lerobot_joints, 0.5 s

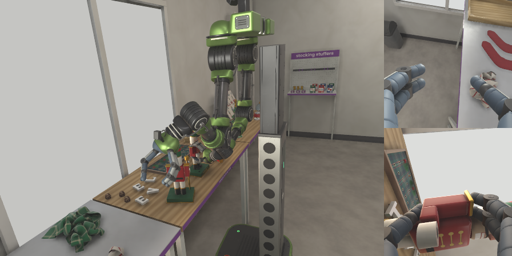R joints -84 4 70 -56 -86 106, 343 120 1016, 98 -19 10, -10 2 99, 62, tips 0 -40 145, 12 39 146, -12 39 146. L joints 97 18 111 44 -87 83, 99 824 1246, 0 71 -70, 100 2 2, 66, tips 0 42 145, 12 -41 146, -12 -41 147. Torso joints 821. Base. Camera -322 1340 1597, 45 -84 -30, -89 -45 -9
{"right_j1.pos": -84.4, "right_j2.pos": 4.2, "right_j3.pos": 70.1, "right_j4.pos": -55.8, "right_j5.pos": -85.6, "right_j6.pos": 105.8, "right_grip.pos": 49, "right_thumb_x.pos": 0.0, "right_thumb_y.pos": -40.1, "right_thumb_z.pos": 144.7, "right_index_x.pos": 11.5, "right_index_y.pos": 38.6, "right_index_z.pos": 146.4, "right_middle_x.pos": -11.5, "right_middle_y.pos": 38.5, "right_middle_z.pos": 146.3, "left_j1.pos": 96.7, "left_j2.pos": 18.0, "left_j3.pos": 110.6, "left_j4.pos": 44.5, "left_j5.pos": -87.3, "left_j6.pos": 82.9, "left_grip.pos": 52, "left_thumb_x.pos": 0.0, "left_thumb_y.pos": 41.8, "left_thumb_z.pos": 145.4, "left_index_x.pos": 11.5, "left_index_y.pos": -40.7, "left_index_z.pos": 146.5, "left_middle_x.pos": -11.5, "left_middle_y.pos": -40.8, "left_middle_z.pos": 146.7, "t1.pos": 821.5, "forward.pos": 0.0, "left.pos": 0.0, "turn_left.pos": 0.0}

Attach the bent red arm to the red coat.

{"right_j1.pos": -84.5, "right_j2.pos": 4.2, "right_j3.pos": 70.0, "right_j4.pos": -55.7, "right_j5.pos": -85.6, "right_j6.pos": 105.9, "right_grip.pos": 57, "right_thumb_x.pos": 0.0, "right_thumb_y.pos": -47.3, "right_thumb_z.pos": 144.8, "right_index_x.pos": 11.5, "right_index_y.pos": 46.1, "right_index_z.pos": 146.6, "right_middle_x.pos": -11.5, "right_middle_y.pos": 46.0, "right_middle_z.pos": 146.5, "left_j1.pos": 96.7, "left_j2.pos": 18.0, "left_j3.pos": 110.6, "left_j4.pos": 44.5, "left_j5.pos": -87.3, "left_j6.pos": 82.9, "left_grip.pos": 52, "left_thumb_x.pos": 0.0, "left_thumb_y.pos": 41.7, "left_thumb_z.pos": 145.3, "left_index_x.pos": 11.5, "left_index_y.pos": -40.4, "left_index_z.pos": 146.5, "left_middle_x.pos": -11.5, "left_middle_y.pos": -40.6, "left_middle_z.pos": 146.8, "t1.pos": 821.4, "forward.pos": 0.0, "left.pos": -0.1, "turn_left.pos": 0.0}
